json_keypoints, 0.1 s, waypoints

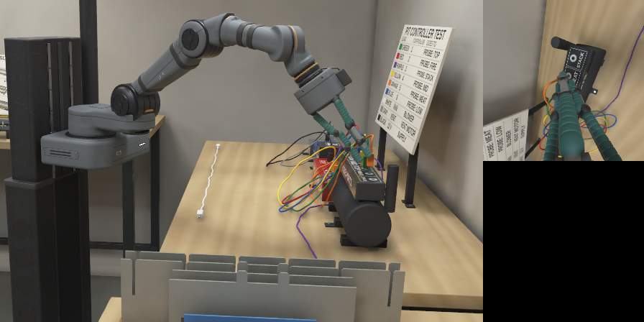R 845 -128 1059, 63 8 -78, -21 -94 -27, 17. Base. Camera 1033 -1457 1347, -33 92 -23, 94 34 3
{"arm": {"points": [769.6, -137.2, 1151.7, 848.7, -110.9, 1063.5, 840.9, -145.2, 1053.8]}, "base": [0.0, 0.0, 0.000]}

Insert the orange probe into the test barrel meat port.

{"arm": {"points": [770.4, -138.3, 1144.1, 847.2, -120.0, 1053.2, 842.9, -138.9, 1048.0]}}
